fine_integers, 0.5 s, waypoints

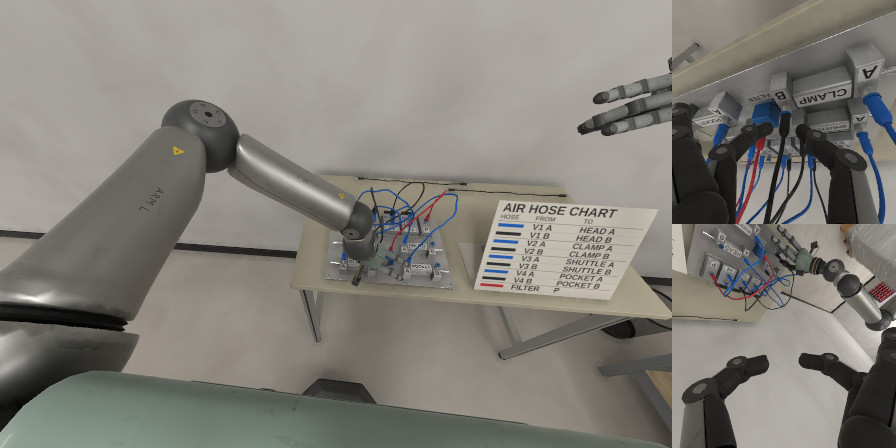R 561 -387 1365, 20 76 -62, -69 56 47, 30, tips 0 -25 129, 23 102 129, 0 23 131, -23 102 130. L 527 -73 946, 42 -24 -87, 44 90 -3, 25, tips 0 23 145, 23 -99 132, 0 -20 146, -23 -100 131. Base. Head 6 49. Camera 133 5 1556, 65 7 -76, 10 -99 0
56111,-38652,136466,-8209,23098,9897,3042,0,-2507,12871,2303,10230,12930,0,2305,13051,-2303,10230,12952,52652,-7284,94588,5870,25818,-1967,2535,0,2285,14478,2303,-9892,13185,0,-2020,14640,-2303,-9976,13146,0,0,0,1011,8589

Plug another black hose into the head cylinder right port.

56068,-38640,136486,-8217,23109,9874,3045,0,-2515,12889,2303,10248,12942,0,2368,13072,-2303,10167,13030,44011,-5907,99601,5881,25819,-2008,2427,0,2185,14462,2303,-10189,12964,0,-1987,14646,-2303,-10212,12908,2,-2,3,1025,8564
